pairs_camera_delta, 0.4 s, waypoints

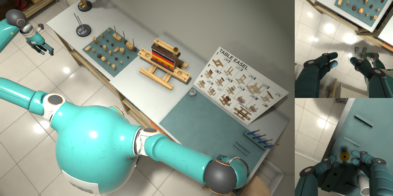R 402 383 987, 2 35 94, 22 -91 34, 38, tips 0 -28 145, 12 27 147, -12 27 147. L -546 -251 965, 2 36 93, 95 30 -13, 30, tips 0 25 146, 12 -23 147, -12 -23 147. Base. Camera 1102, -2 -36 -93

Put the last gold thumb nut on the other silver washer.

R: position x=+0 y=+4 z=+9 rotation rx=+0.0 ry=+0.1 rz=+0.1 grip=-1 thumb thumb_x=+0 thumb_y=+0 thumb_z=+1 index index_x=+0 index_y=+0 index_z=+0 middle middle_x=+0 middle_y=+0 middle_z=+0 | L: position x=+0 y=+0 z=+0 grip=-1 thumb thumb_x=+0 thumb_y=+1 thumb_z=+0 index index_x=+0 index_y=+0 index_z=+0 middle middle_x=+0 middle_y=+0 middle_z=+0
